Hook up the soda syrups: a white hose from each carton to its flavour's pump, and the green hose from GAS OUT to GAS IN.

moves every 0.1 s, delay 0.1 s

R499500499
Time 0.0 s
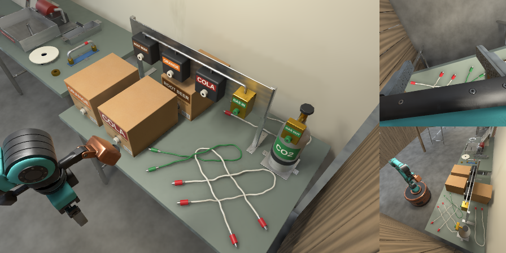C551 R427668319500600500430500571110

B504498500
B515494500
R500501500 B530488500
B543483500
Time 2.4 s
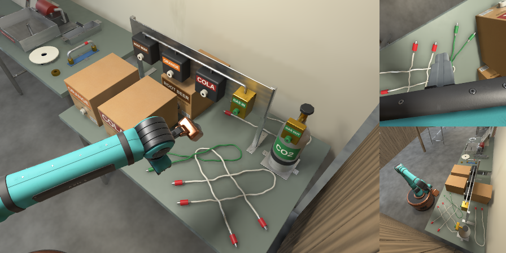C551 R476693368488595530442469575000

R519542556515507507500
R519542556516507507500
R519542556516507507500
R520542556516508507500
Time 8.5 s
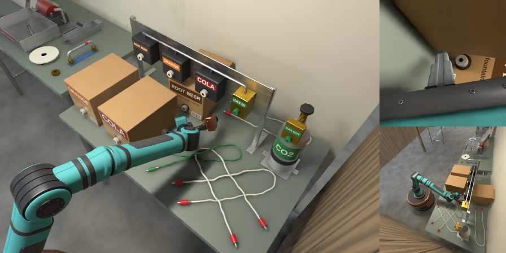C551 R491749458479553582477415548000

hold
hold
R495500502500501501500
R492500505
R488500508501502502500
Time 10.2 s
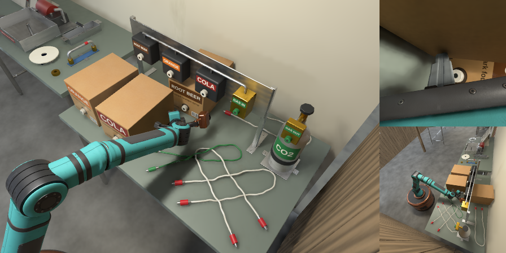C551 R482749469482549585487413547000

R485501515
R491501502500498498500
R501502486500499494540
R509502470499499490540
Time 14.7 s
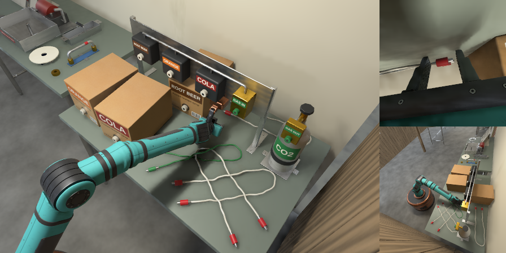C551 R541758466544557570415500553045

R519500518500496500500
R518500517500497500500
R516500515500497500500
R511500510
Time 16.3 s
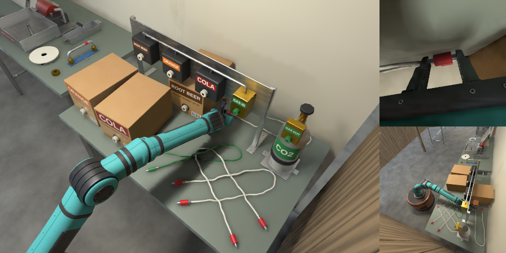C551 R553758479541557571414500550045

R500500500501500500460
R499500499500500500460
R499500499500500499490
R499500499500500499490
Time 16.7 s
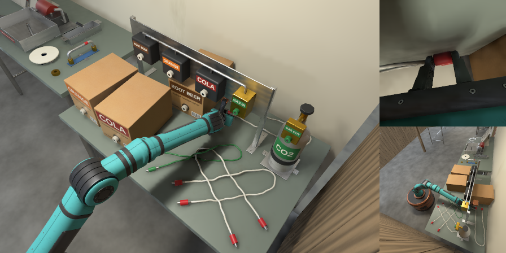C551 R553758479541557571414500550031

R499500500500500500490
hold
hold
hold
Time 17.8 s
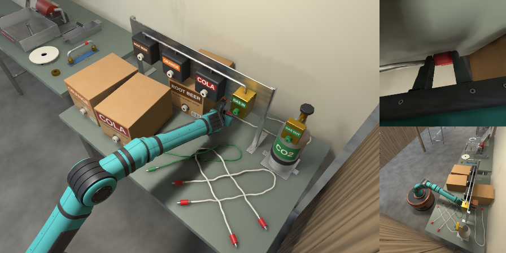C551 R550758476542556571414500551031

R471500469500504500500
R470500469500503500500
R470500469499503500500
R470500469499503500500
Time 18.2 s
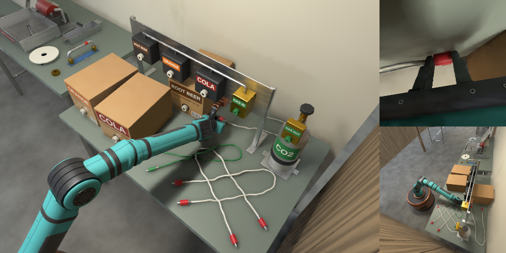C551 R541757466545556569416500555031

R470500469499503501500
R469500469498503501500
R466500468497501502500
R463500467496500503500
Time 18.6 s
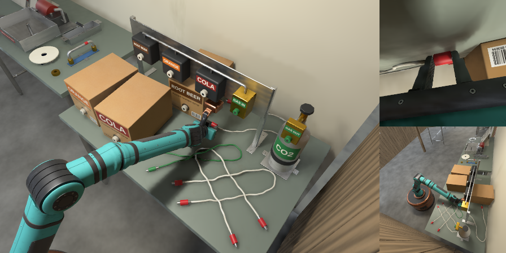C551 R531757456547557567418500558031

R461499466495499504500
R461497467494498504500
R464488472494497504500
R468476477495495503500
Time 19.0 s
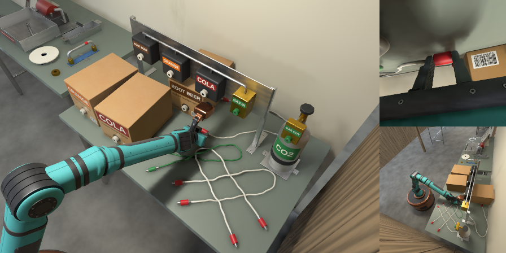C551 R518757446544562565417500556031

R474459484497494502500
R478445489499493501500
R481435493499492501500
R481431494499491501500
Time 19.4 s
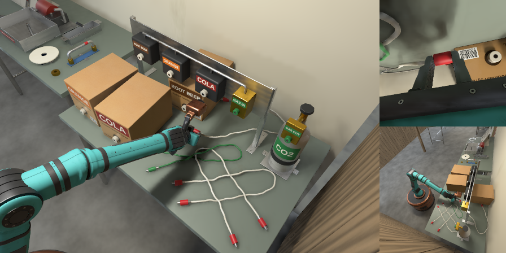C551 R510743441538565565414500550031

R482430495500491500500
R482430494500491500500
R482430494500492500500
R481431493500492500500
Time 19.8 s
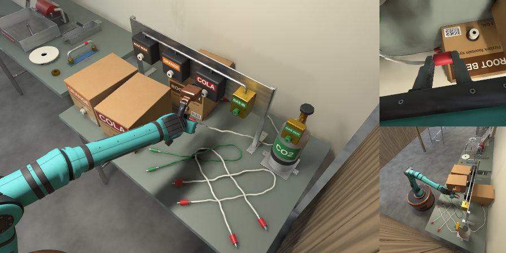C551 R504720439531566568409500541031

R479431492500493500500
R478432491500493500500
R476433489500494500500
R475435487500495500500
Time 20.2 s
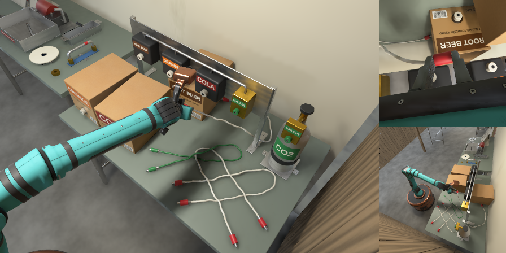C551 R497697436525566570406500534031

R474436485500496500500
R472437483500496500500
R471439481
R469440479
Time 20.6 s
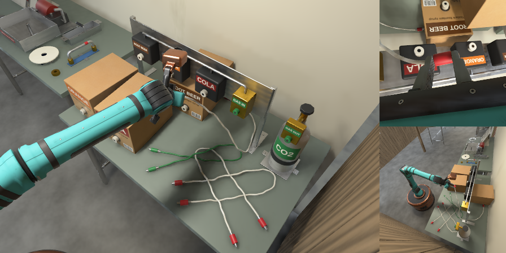C551 R489676432522567571404500529031

R468441477
R466442475
R465443474
R464444473500501500500
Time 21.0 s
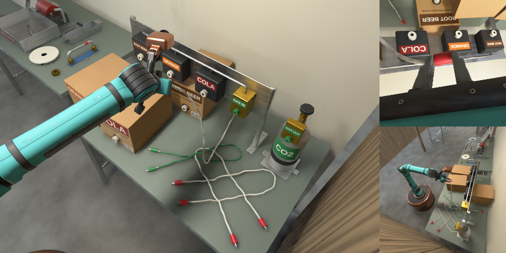C551 R478656424521567572404500528031

R464444472
R464444472500502500500
R464444472
R464445472500502500500
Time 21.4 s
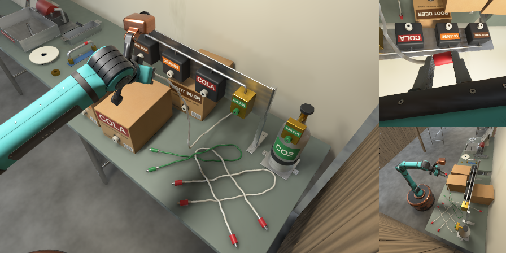C551 R466637415522567571405500530031

R463444472
R463444472500502500500
R463444472
R464445472500502500500
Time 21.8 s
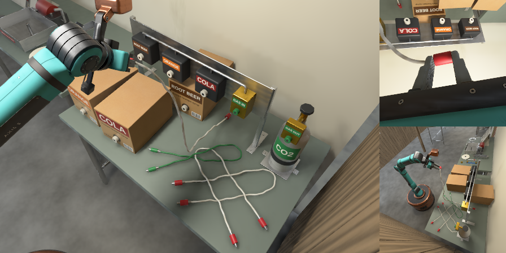C551 R454619406523567571405500532031

R466448473
R468451475
R474460480500501499500
R480471485
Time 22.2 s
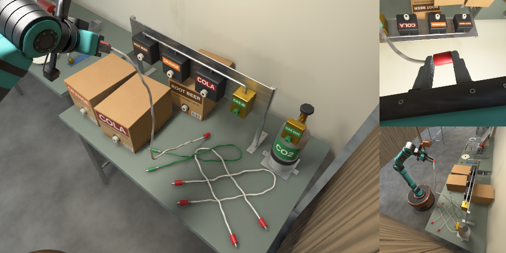C551 R443601398524567570406499533031

R488484491
hold
R498498498500500500500
hold
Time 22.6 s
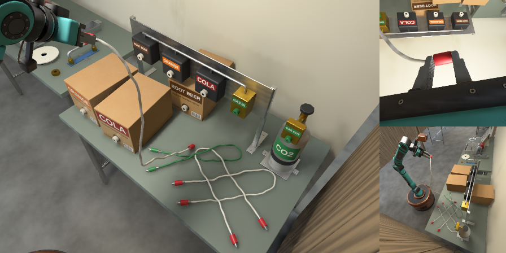C551 R440596395525567570406500534031

hold
hold
hold
hold
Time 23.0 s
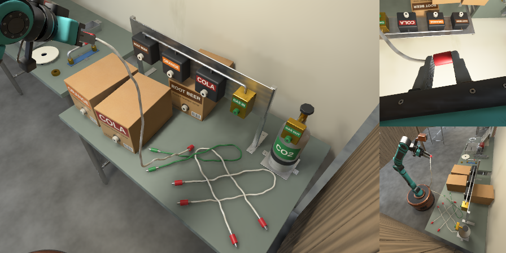C551 R440595395525567570406500534031

hold
hold
hold
hold
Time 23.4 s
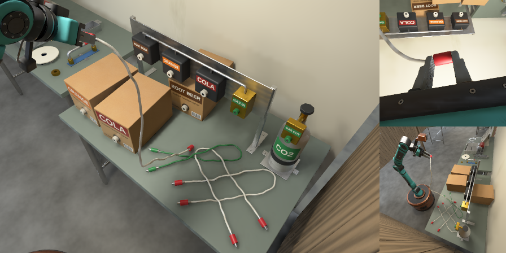C551 R440595395525567570406500534031

hold
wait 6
R500510507500503500500
R500521515500507500500
R501536526500512500500
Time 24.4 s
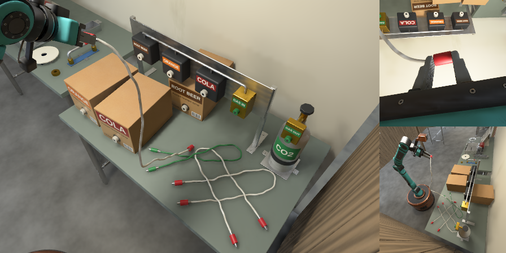C551 R440598397527567569407499537031

R501544532500515499500
R501550535500516499500
R501552537500517499500
R501553538500517499500
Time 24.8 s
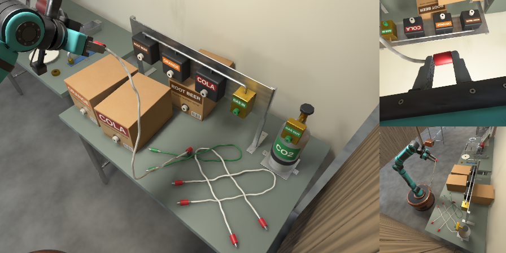C551 R441613408539567563415500552031

R501554539500518499500
R501554539500518499500
R500554538500518500500
R500553538500518500500
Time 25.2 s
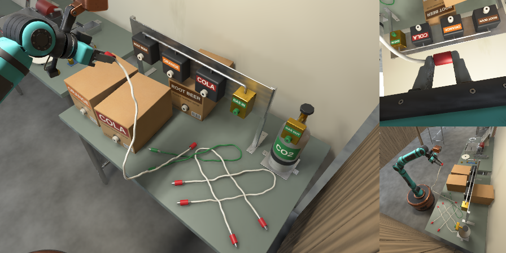C551 R441631422551567554428500569031

R501554538500518500500
R501554538500518499500
R501554537500517499500
R500553537499517499500
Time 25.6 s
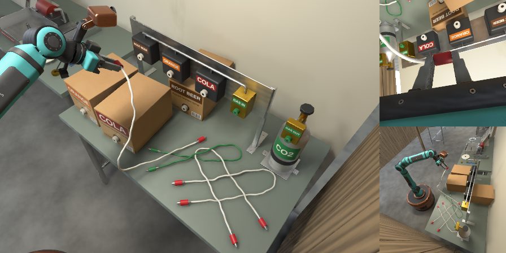C551 R442649435562567542444500583031

R500553537499517500500
R500553537499518500500
R500554538500518500500
R500554538500518500500
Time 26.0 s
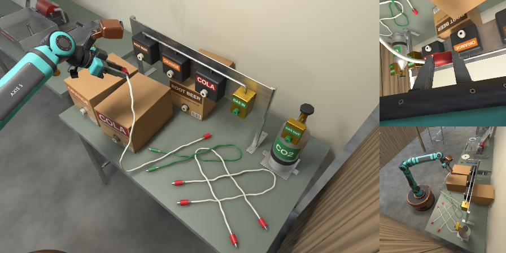C551 R442667447569567529461500592031

R500554538500518500500
R500554537499518500500
R500553536499517499500
R500553535499517499500
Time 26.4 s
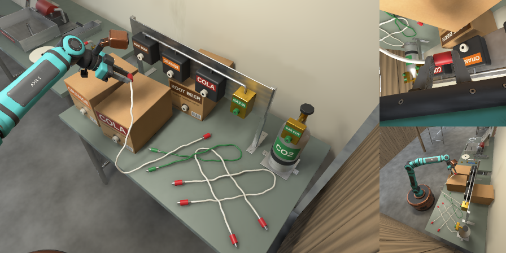C551 R442685460573567514481500598031

R499550533500515500500
R499544527500512500500
R500537521500508500500
R500530514500505500500
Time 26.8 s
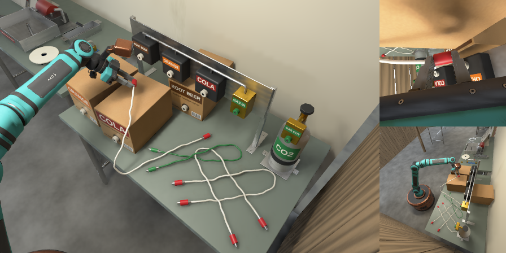C551 R442700470575567502496501600031

R499527512500503500500
R499525509
R499522507501501500511
R500515504
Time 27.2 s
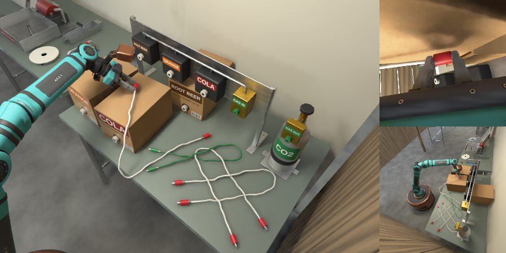C551 R442709474575567500499501600039

hold
R500501500
R499499499
R496493499500498500500
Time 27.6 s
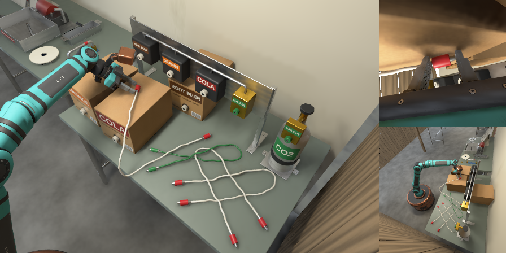C551 R442711475575567500499500600042

R492486499500495500500
R488479500500493500500
R487476500500492500500
R488479500500493500500
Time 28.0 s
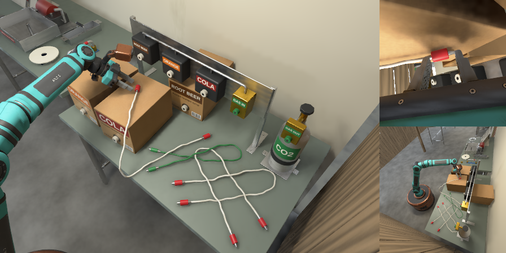C551 R439705475574567505493500600042

R491483500500494500500
R495490499
hold
hold
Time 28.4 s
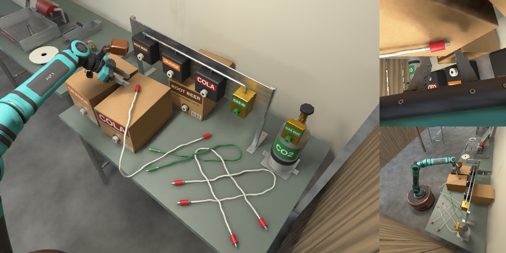C551 R436701476574567509488500599042

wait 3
R500499498
hold
hold
R512501493501498500497
R525501488501496500497
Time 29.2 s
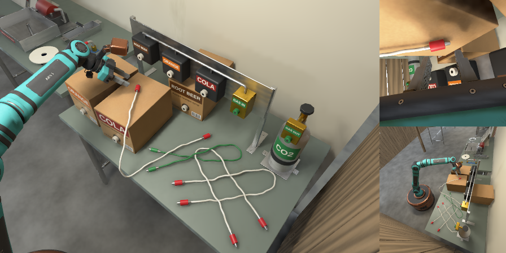C551 R436700475574567509488500599040

R542502480501493499500
R552502476501492499500
R558503473501490498500
R561503471501490498500
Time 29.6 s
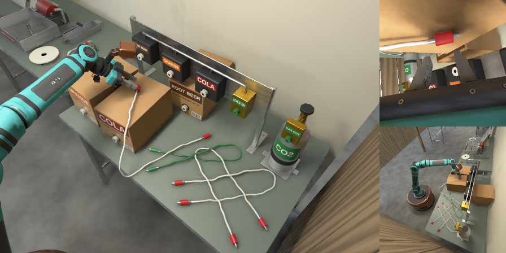C551 R450701470574566515480500598039

R562503471502490498500
R562503471502490498500
R561504472502490498500
R560507472501490498500
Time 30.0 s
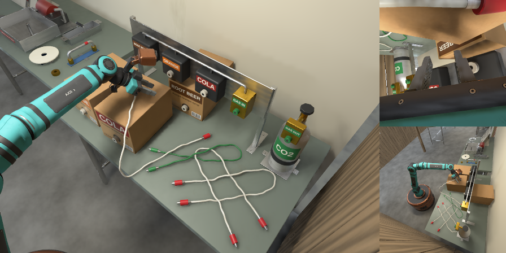C551 R471702461573564524469499595039

R556509473501491498500
R553514473501492498500
R548520475501493498500
R545525477501494499500
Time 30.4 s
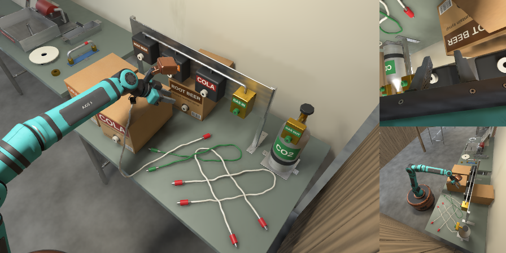C551 R489706452571563532459499591039

R540531479501495499500
R536536480500496499500
R531542481500496499500
R527547483
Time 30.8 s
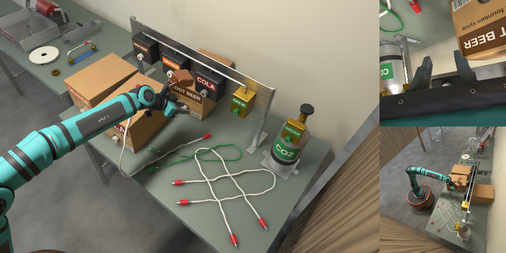C551 R503716445570562537454499589039

R523553484
R520557486500499500500
R515559487
R512557489499500500500
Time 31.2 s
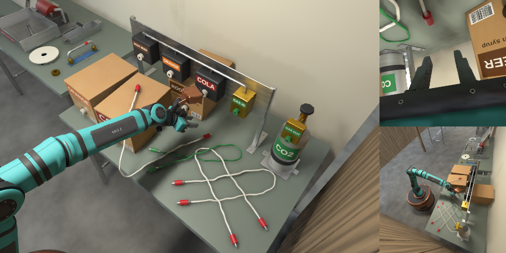C551 R511734440569561538452499588039

R508548491
R505535494
R502520496
hold
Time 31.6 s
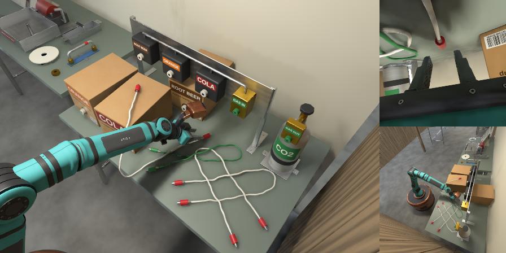C551 R514749437569562538452500588039

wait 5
R499500500
hold
hold
R508505505
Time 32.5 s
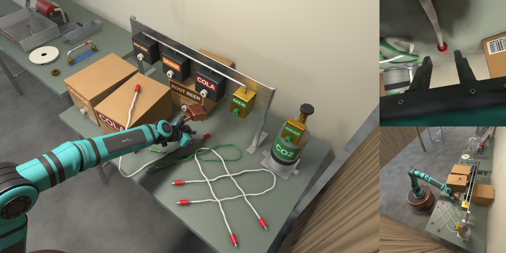C551 R514750437569562538452500588039

R517511509501500499500
R524516513
R524517512
R520515510
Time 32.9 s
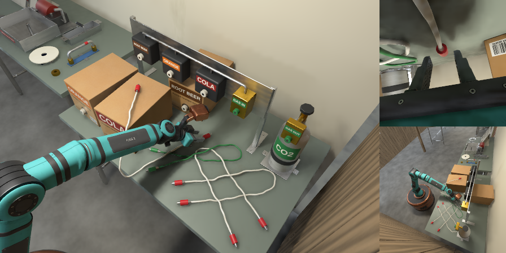C551 R519754440569561538452500588039

R515513507
R510509505
hold
hold
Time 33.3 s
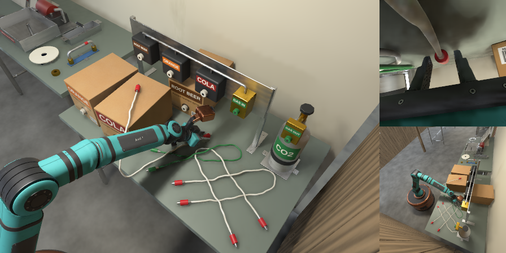C551 R524758443569561538452500588039

R499500500500500499461
hold
hold
hold
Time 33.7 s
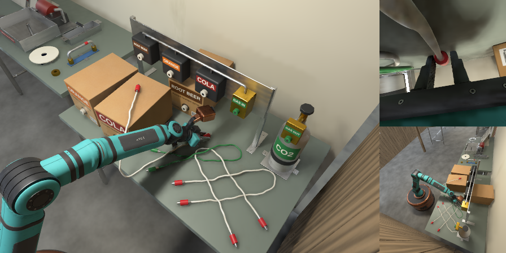C551 R524758443570561538452500588021

hold
hold
R491498499501498504500
R481497499502497508500
R472494500503496512500
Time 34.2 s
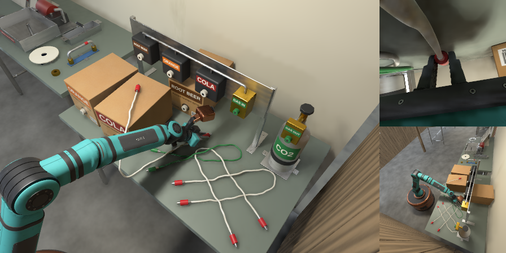C551 R522758443567563539451498587021

R467494500504495514500
R465493501504494515500
R463492502506493516500
R463492505507492516500
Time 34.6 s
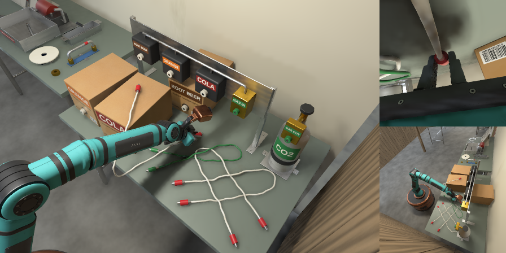C551 R511756443554571546447486584021

R464492508509492516500
R467493511511491516500
R472494515514491514500
R477494518517491513500
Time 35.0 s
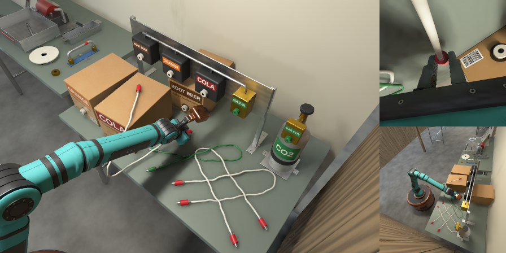C551 R500753447536573558444467576021

R482494520519491511500
R485494521520491511500
R486494521520491510500
R486494522521492510500
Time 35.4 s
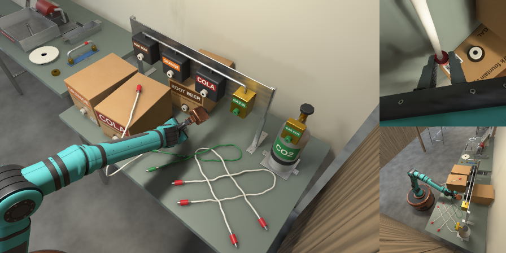C551 R495751454521562576443445561021

R485495522521492510500
R485495522520492510500
R485496522516493508500
R484498522512495505500
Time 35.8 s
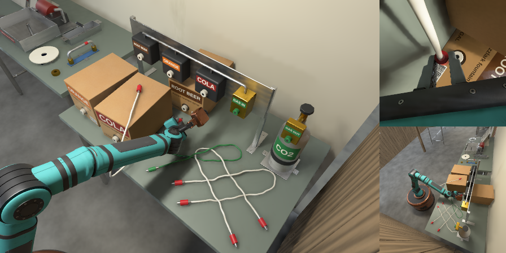C551 R490750461508545589445428542021

R484501522507497503500
R484503520
R488502514502499501500
R493501507
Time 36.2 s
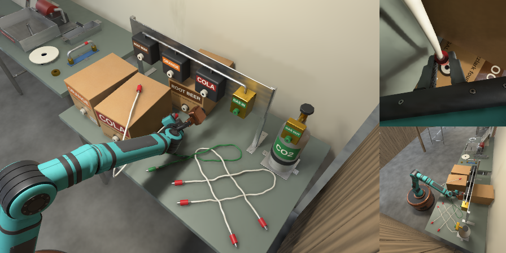C551 R485750468504540592446424536021

hold
hold
hold
R507498500
R513495500
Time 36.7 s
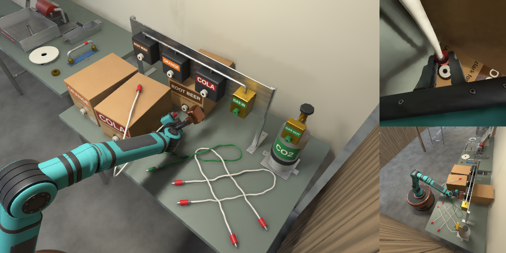C551 R485750469504539592446423535021

R518494501
R517494502
R514497505
R510498507
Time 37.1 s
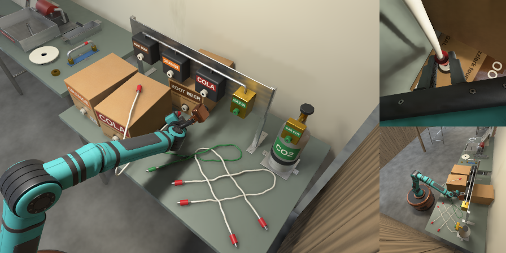C551 R491748470504540592446423535021

R506499508
R504500507
R504500507
R504500507
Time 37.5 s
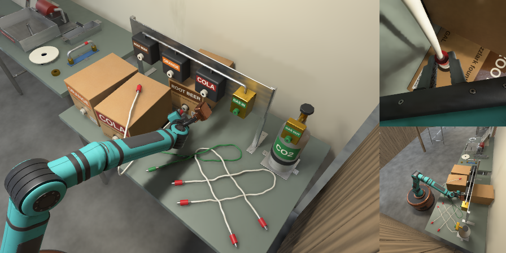C551 R493748472504539592446423535021

R505500507
R504500507
R505500508
R505500508500501500500
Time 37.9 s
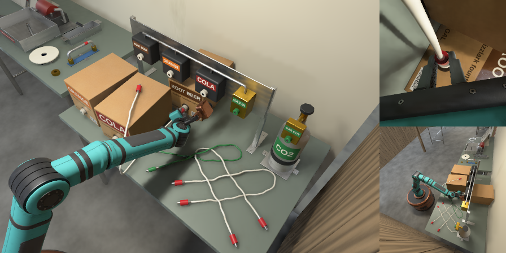C551 R494748474503540592446423535021

R505500508
R505500508
hold
hold
